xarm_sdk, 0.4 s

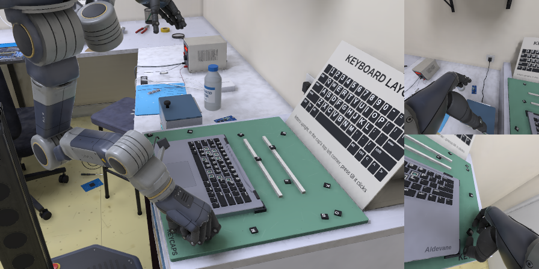R 262 -454 9, 0 0 -100, 77 -64 0, 14, tips 17 26 106, 17 67 108, 6 43 74, -10 40 66, -22 39 60. L 451 137 283, 16 -48 -86, -91 -41 6, 96, tips 15 12 123, 21 -106 124, 4 -106 125, -13 -107 122, -28 -104 102. Base. Camera 46 -962 607, 36 77 -53, 90 -43 0
right.set_servo_cartesian([261.9, -454.0, 9.3, -179.8, -0.2, 50.4])
right.set_gripper_position(124)
right.move_thumb(17.1, 26.4, 106.4)
right.move_index(17.2, 67.4, 107.6)
right.move_middle(6.2, 43.3, 74.1)
right.move_ring(-9.8, 40.4, 66.3)
right.move_little(-21.5, 39.4, 59.5)
left.set_servo_cartesian([451.4, 136.7, 282.7, 176.3, -30.1, -64.0])
left.set_gripper_position(850)
left.move_thumb(15.0, 12.0, 123.1)
left.move_index(21.1, -105.6, 124.2)
left.move_middle(4.0, -106.2, 125.3)
left.move_ring(-12.6, -106.9, 121.5)
left.move_little(-28.2, -104.4, 102.2)
base.move(0.0, 0.0, 0.0)

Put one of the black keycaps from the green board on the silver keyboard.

right.set_servo_cartesian([262.2, -453.5, 8.1, -180.1, -0.3, 51.0])
right.set_gripper_position(65)
right.move_thumb(17.1, 31.4, 106.4)
right.move_index(17.2, 62.4, 107.6)
right.move_middle(6.1, 43.2, 74.8)
right.move_ring(-9.9, 40.7, 65.6)
right.move_little(-21.3, 39.5, 59.5)
left.set_servo_cartesian([451.4, 136.7, 282.7, 176.3, -30.2, -64.0])
base.move(0.1, 0.0, 0.0)
